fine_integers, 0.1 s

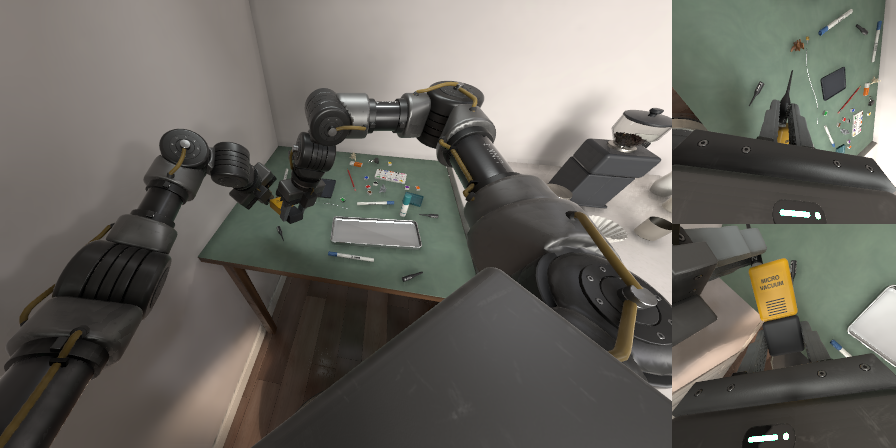R 562 -180 1059, 25 27 -93, 17 -96 -24, 45. L 661 -143 1059, 40 -32 -86, 20 -88 43, 14. Camera 118 -43 1496, 58 -36 -73, -53 -85 0
56150,-17992,105933,-28448,-1927,-4031,4535,66143,-14313,105938,26688,4008,5059,1383

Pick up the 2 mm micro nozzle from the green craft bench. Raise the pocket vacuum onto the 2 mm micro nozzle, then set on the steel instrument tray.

56053,-17967,106001,-28408,-2037,-4080,3558,66300,-14303,105919,26689,4011,5047,3783
